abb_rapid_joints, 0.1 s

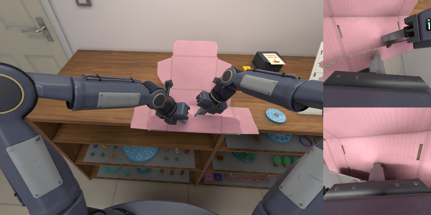R joints 6 30 15 92 -4 58 8, 491 -122 16, 0 41 -91, 2 -91 -41, 0. L joints -7 29 29 108 -23 30 32, 439 -57 46, 24 -51 -82, -31 -85 43, 0. Torso joints 415. Base. Camera 50 5 548, 67 5 -74, 7 -100 0
T_ROB_R: MoveAbsJ [6.3,30.3,15.1,92.2,-3.9,57.9,7.6], vmax, fine, tool0;
T_ROB_R: g_MoveTo 0.0;
T_ROB_L: MoveAbsJ [-6.9,29.0,29.3,107.9,-23.2,29.7,32.4], vmax, fine, tool0;
T_ROB_L: g_MoveTo 0.0;
Set_torso [415.2];
Set_base [0.0,0.0,0.0];

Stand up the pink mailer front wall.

T_ROB_R: MoveAbsJ [6.4,30.9,14.9,92.6,-4.2,57.5,7.6], vmax, fine, tool0;
T_ROB_R: g_MoveTo 0.1;
T_ROB_L: MoveAbsJ [-7.6,28.6,28.7,108.6,-23.3,29.2,33.5], vmax, fine, tool0;
T_ROB_L: g_MoveTo 0.3;
Set_torso [414.2];
Set_base [-0.1,-0.1,0.0];
